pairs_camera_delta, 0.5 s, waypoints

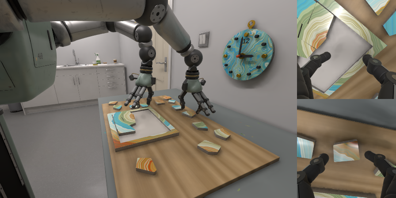R 204 45 655, 4 95 31, 60 23 -76, 67, tips 0 -43 145, 23 103 129, 0 42 147, -23 103 129. L -24 20 660, -8 97 23, 59 -14 80, 59, tips 0 40 145, 23 -99 133, 0 -37 147, -23 -101 131. Base. Camera 305, -2 -95 -31

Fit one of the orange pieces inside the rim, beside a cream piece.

R: position x=+1 y=+3 z=+2 rotation rx=+0.1 ry=+0.0 rz=-0.1 grip=+1 thumb thumb_x=+0 thumb_y=+0 thumb_z=+0 index index_x=+0 index_y=+0 index_z=+0 middle middle_x=+0 middle_y=+0 middle_z=+0 ring ring_x=+0 ring_y=+0 ring_z=+0 | L: position x=+67 y=-37 z=+114 rotation rx=+4.0 ry=-30.1 rz=-12.7 grip=+1 thumb thumb_x=+0 thumb_y=+0 thumb_z=+0 index index_x=+0 index_y=-4 index_z=-4 middle middle_x=+0 middle_y=+0 middle_z=+0 ring ring_x=+0 ring_y=-2 ring_z=-2 | base forward=+0 left=+0 turn_left=+0.0
